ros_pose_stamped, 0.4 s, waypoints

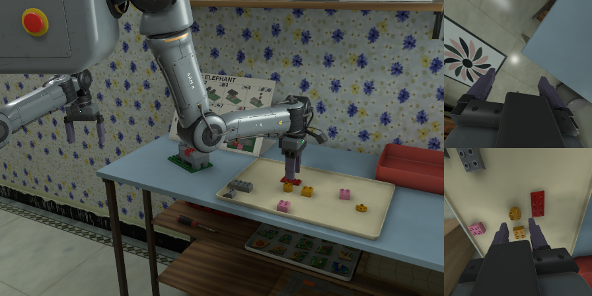R 356 -565 69, 0 1 -100, 92 -39 0, 44. L 446 126 131, 0 0 -100, 0 -100 0, 94. Base. Camera -807 -444 626, 92 8 -38, 8 -100 -1
right_pose: {position: {x: 0.3563, y: -0.5646, z: 0.0690}, orientation: {x: -0.833, y: -0.553, z: -0.001, w: 0.003}}
right_gripper: {position: 0.0444}
left_pose: {position: {x: 0.4459, y: 0.1256, z: 0.1308}, orientation: {x: 1.000, y: 0.000, z: 0.000, w: 0.000}}
left_gripper: {position: 0.0940}
base: {forward: 0.0000, left: 0.0000, turn_left: 0.000}

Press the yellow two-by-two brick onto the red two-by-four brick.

right_pose: {position: {x: 0.3314, y: -0.6088, z: 0.0525}, orientation: {x: -0.819, y: -0.574, z: 0.000, w: 0.001}}
left_pose: {position: {x: 0.4459, y: 0.1255, z: 0.1308}, orientation: {x: 1.000, y: 0.000, z: 0.000, w: 0.000}}
base: {forward: 0.0000, left: -0.0001, turn_left: 0.000}
